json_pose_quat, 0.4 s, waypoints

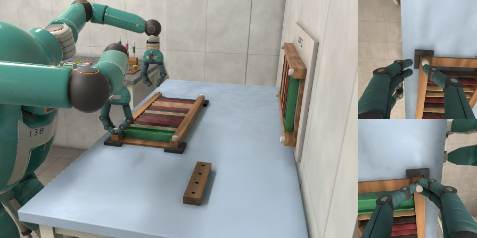R 307 129 47, -5 1 -100, -100 1 5, 4, tips 0 -10 144, 12 9 144, -12 12 146. L 285 598 78, 0 0 -100, 100 -1 0, 20, tips 0 19 146, 12 -18 147, -12 -17 146. Base. Camera 724 -796 458, -21 91 -35, 97 23 1
{"right": {"position": [0.307, 0.129, 0.047], "rotation": [0.017, 0.703, -0.710, -0.020], "gripper": 0.004, "thumb": [0.000, -0.010, 0.144], "index": [0.012, 0.009, 0.144], "middle": [-0.012, 0.012, 0.146]}, "left": {"position": [0.285, 0.598, 0.078], "rotation": [0.001, 0.710, 0.704, 0.000], "gripper": 0.020, "thumb": [0.000, 0.019, 0.146], "index": [0.012, -0.018, 0.147], "middle": [-0.012, -0.017, 0.146]}, "base": [0.000, 0.000, 0.000]}

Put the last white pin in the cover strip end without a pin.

{"right": {"position": [0.307, 0.128, 0.046], "rotation": [0.020, 0.703, -0.710, -0.019], "thumb": [0.000, -0.012, 0.144], "index": [0.012, 0.010, 0.145], "middle": [-0.012, 0.014, 0.146]}, "left": {"position": [0.285, 0.599, 0.078], "gripper": 0.019, "middle": [-0.012, -0.017, 0.147]}}
